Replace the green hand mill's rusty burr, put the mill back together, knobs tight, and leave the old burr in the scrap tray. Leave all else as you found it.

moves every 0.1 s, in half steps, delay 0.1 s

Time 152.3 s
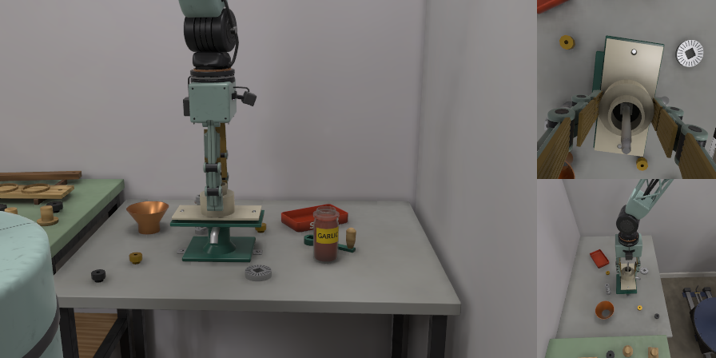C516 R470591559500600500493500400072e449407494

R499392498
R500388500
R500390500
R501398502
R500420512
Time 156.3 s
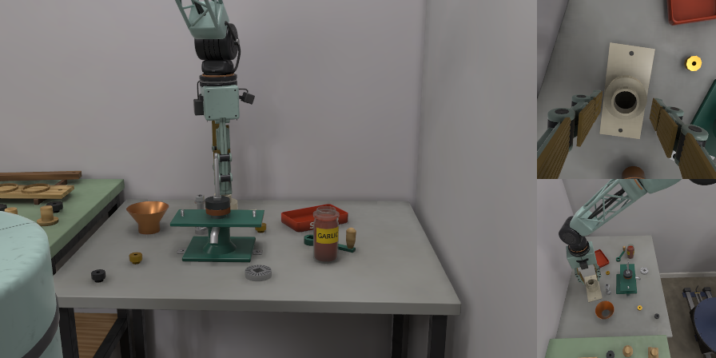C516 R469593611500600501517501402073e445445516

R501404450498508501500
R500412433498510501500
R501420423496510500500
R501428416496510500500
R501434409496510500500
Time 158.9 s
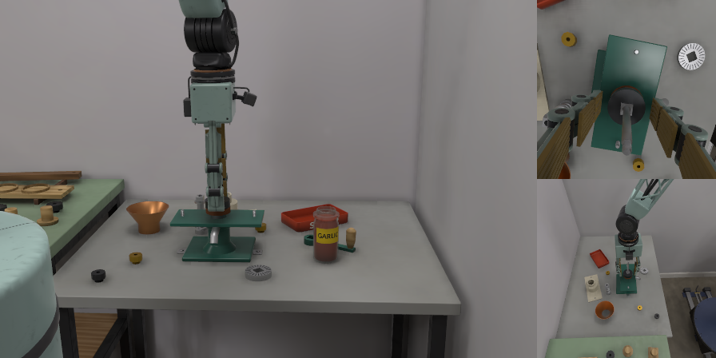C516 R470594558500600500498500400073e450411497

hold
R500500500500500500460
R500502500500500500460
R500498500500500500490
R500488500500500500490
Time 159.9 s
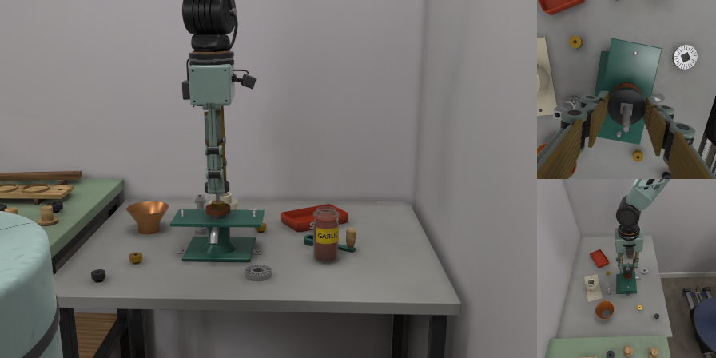C516 R470576559501600501498501400052e447399488

R499398498
R495410496
R482440483
R470478467
R455520453
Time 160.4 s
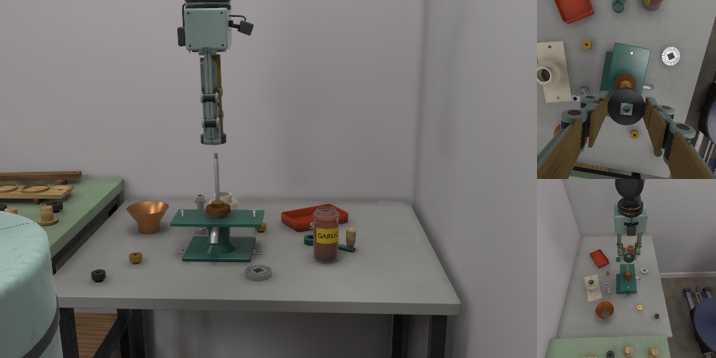C516 R468557556500600500498500400052e443386477

R443546441
R440564439
R445570440
R446574442
R447576444
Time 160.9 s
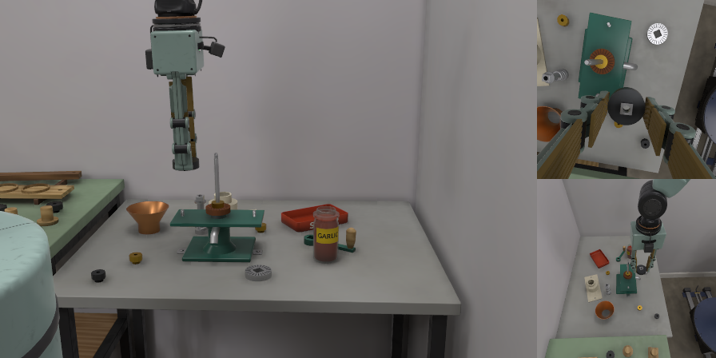C516 R452574539501600501498501400052e437388481

R451580446
R455584453
R460592457
R466594462
R473598472
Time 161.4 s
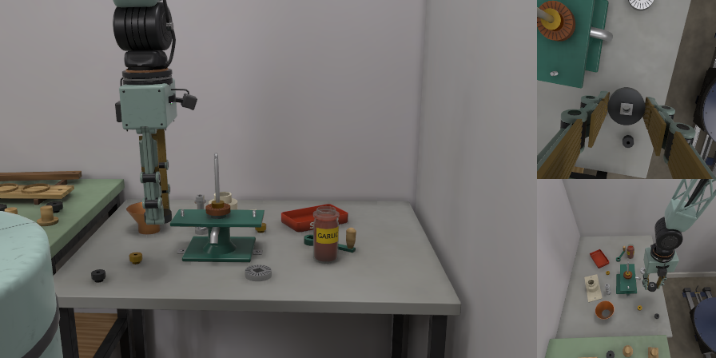C516 R442596527501600500498500400052e434401493

R480598480
R490586488
R496568493
R499542498
R500524500
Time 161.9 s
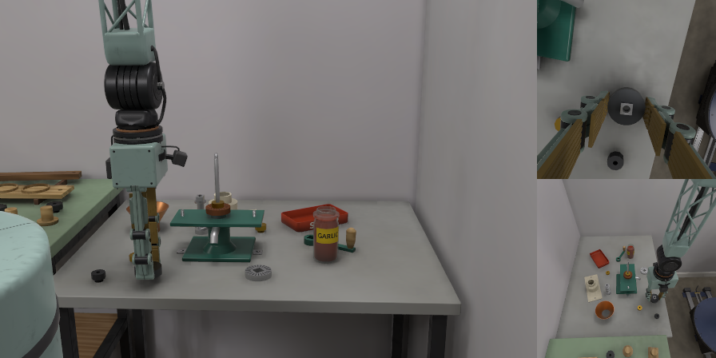C516 R438619523500600499498499400052e434419506

hold
R500504500
hold
hold
R500506500500500500514
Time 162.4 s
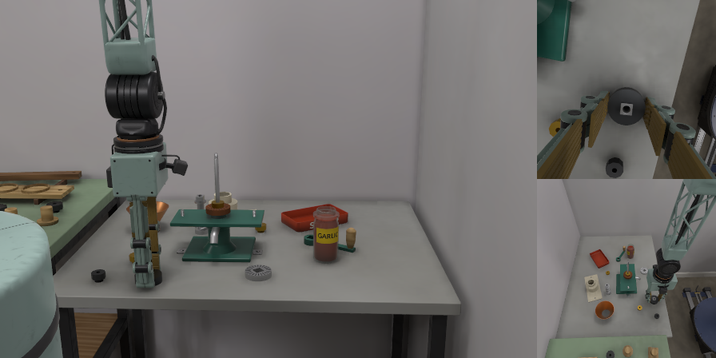C516 R438620523500600500498500400052e434419506

hold
hold
hold
R500492500
R500480500
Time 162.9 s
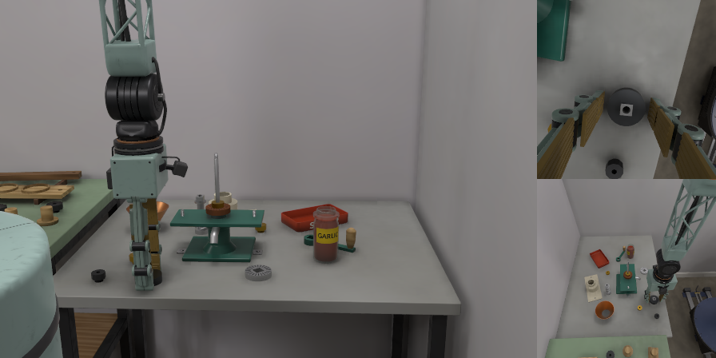C516 R438621523500600500498500400066e434419506

R500454500500500500481
R501428502500502500500
R506406506500504500500
R512396511500506500500
R520398520498510501500
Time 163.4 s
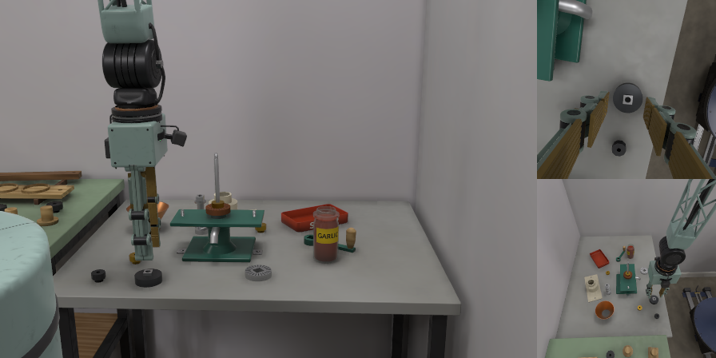C516 R439601525501600501495501400048e433402494

R528400529498512501500
R536406538498512501500
R542410547498512501500
R548418552497512499500
R556424557499512498500
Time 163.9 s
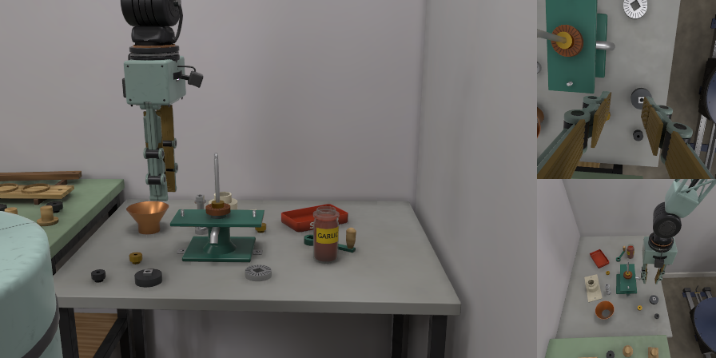C516 R449576535500600500484500401047e436387481

R559428562500512500500
R560434564500512500500
R562444567500512500500
R562454567501510497500
R557478559501508497500
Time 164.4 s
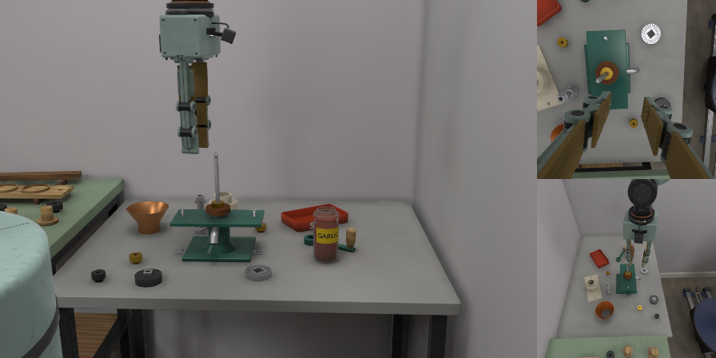C516 R464559552499600499474499404047e442386477

R540514543502506499500
R524552527
R512584511
R502602503
R499610498
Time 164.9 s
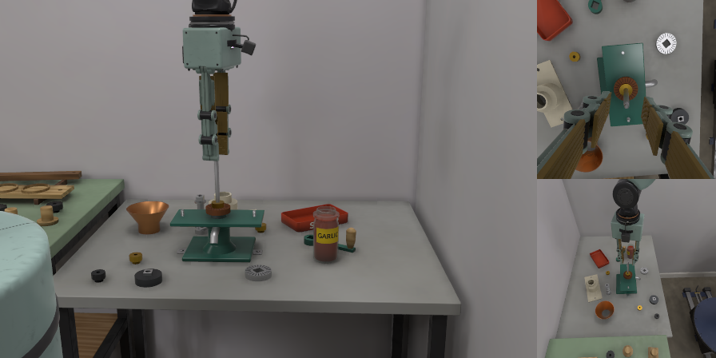C516 R470573559499600499471499404047e447398487

R499600498
R502584499
R500560500
R500538500
R500520500
